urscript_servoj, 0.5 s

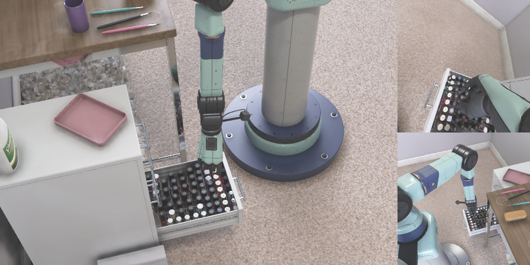R joints 52 96 2 78 -47 -15 8, 333 -315 328, -28 7 -96, 93 -22 -29, 8, tips 15 38 125, 21 82 127, 5 40 104, -10 37 105, -21 40 103. Camera 1431 -485 1820, -63 7 -77, 16 99 -5
servoj([0.9152, 1.6840, 0.0353, 1.3641, -0.8156, -0.2594, 0.1377])
rq_move(234)
set_thumb([0.015, 0.038, 0.125])
set_index([0.021, 0.082, 0.127])
set_middle([0.005, 0.040, 0.104])
set_ring([-0.010, 0.037, 0.105])
set_little([-0.021, 0.040, 0.103])

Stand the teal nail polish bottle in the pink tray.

servoj([0.7366, 1.8115, -0.0700, 1.2300, -0.4649, -0.3027, 0.1894])
rq_move(255)
set_thumb([0.015, 0.039, 0.124])
set_index([0.021, 0.077, 0.126])
set_middle([0.006, 0.030, 0.086])
set_ring([-0.008, 0.025, 0.086])
set_little([-0.017, 0.033, 0.094])
